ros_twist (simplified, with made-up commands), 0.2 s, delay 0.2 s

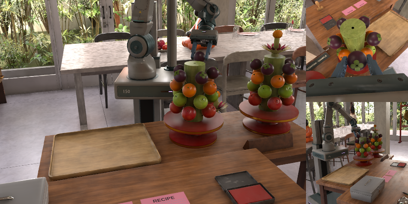R 301 272 318, 66 -22 -72, -30 -95 1, 47. Base. Camera 1507 182 590, -93 -8 -37, -8 100 -2

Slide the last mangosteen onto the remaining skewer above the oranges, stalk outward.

twist: {linear: {x: 0.000, y: 0.000, z: 0.000}, angular: {x: 0.00, y: 0.00, z: 0.00}}
gripper: {position: 0.042}
cmd_vel: {linear: {x: 0.000, y: 0.000}, angular: {z: 0.00}}
